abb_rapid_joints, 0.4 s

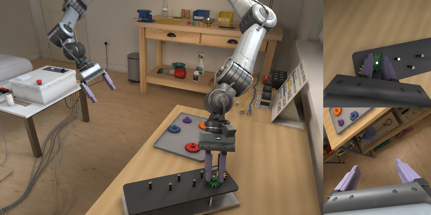R joints 45 19 -70 73 -67 -9 -140, 411 15 126, -21 50 -84, 97 1 -24, 94. L joints 8 51 -20 67 -28 -34 -95, 495 608 88, 42 30 -86, 58 -81 0, 24. Torso joints 552. Base. Camera 980 816 573, -68 -56 -47, -65 76 2
T_ROB_R: MoveAbsJ [45.1,19.1,-69.9,72.8,-67.2,-8.5,-140.0], vmax, fine, tool0;
T_ROB_R: g_MoveTo 94.0;
T_ROB_L: MoveAbsJ [7.9,51.1,-19.7,66.9,-27.7,-34.0,-95.4], vmax, fine, tool0;
T_ROB_L: g_MoveTo 23.8;
Set_torso [551.8];
Set_base [0.0,0.0,0.0];

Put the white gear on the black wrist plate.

T_ROB_L: MoveAbsJ [7.8,51.3,-19.5,67.4,-28.2,-34.3,-95.0], vmax, fine, tool0;
T_ROB_L: g_MoveTo 32.0;
